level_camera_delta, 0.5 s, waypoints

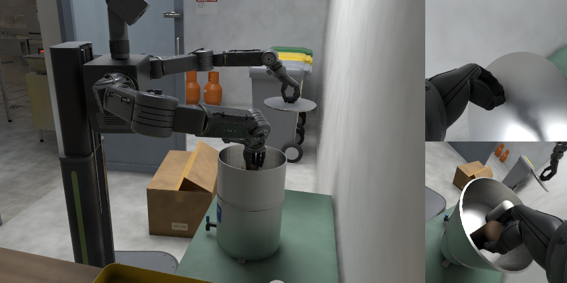R 118 477 1012, 0 100 -1, 16 1 99, 43, tips 14 13 105, 18 69 105, 3 69 105, -10 62 102, -23 63 92. L 339 385 1534, 0 100 0, -97 0 25, 17, tips 13 -24 104, 17 -55 105, 3 -53 104, -10 -49 102, -23 -51 92. Base. Camera 772, 0 35 94, 100 -1 0

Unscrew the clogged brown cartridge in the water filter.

R501497501502425500485t500529491i499480496m501487497r500500500l500500500 L500499500500500500485t502481494i499515495m500505498r500500500 B500500500
